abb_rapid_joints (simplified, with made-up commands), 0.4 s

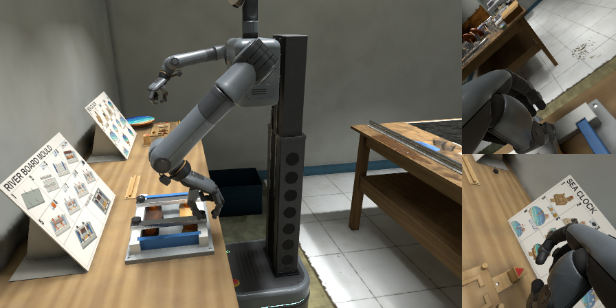R joints -34 88 24 118 100 -46 -22, 457 -418 216, 0 1 -100, 83 55 1, 11, tips 17 27 108, 26 65 109, 6 44 75, -13 40 66. L joints 46 98 -89 90 -77 84 -2, 285 507 81, 0 0 -100, 100 2 0, 27, tips 24 -30 122, 26 -73 124, 6 -73 124, -13 -40 67. Torso joints 724. Base. Camera 323 1347 590, -13 -92 -36, -99 15 -2
T_ROB_R: MoveAbsJ [-34.2,87.9,23.8,118.3,100.3,-46.4,-21.8], v10, fine, tool0;
T_ROB_R: g_MoveTo 11.0;
T_ROB_R: Set_thumb [17.2,26.9,107.7];
T_ROB_R: Set_index [25.6,65.1,109.3];
T_ROB_R: Set_middle [5.6,43.9,74.7];
T_ROB_R: Set_ring [-13.1,40.2,66.4];
T_ROB_L: MoveAbsJ [45.8,98.1,-88.7,90.0,-77.1,83.7,-1.7], v10, fine, tool0;
T_ROB_L: g_MoveTo 26.6;
T_ROB_L: Set_thumb [23.8,-29.8,122.1];
T_ROB_L: Set_index [25.9,-72.9,124.4];
T_ROB_L: Set_middle [5.6,-72.8,124.3];
T_ROB_L: Set_ring [-13.1,-40.2,66.7];
Set_torso [724.1];
Set_base [0.0,0.0,0.0];

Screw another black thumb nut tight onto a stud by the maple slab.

T_ROB_R: MoveAbsJ [-34.3,88.0,24.0,118.6,100.1,-46.5,-21.5], v20, fine, tool0;
T_ROB_R: g_MoveTo 11.2;
T_ROB_R: Set_thumb [17.2,26.4,107.8];
T_ROB_R: Set_index [26.1,65.8,109.4];
T_ROB_R: Set_middle [5.6,43.5,74.8];
T_ROB_R: Set_ring [-13.2,40.2,66.5];
T_ROB_L: MoveAbsJ [46.2,97.1,-88.3,89.7,-77.1,84.0,-1.8], v50, fine, tool0;
T_ROB_L: g_MoveTo 38.8;
T_ROB_L: Set_thumb [14.8,-18.5,123.7];
T_ROB_L: Set_index [26.2,-72.9,124.4];
T_ROB_L: Set_ring [-13.2,-40.2,66.5];
Set_base [0.4,0.0,-0.3];
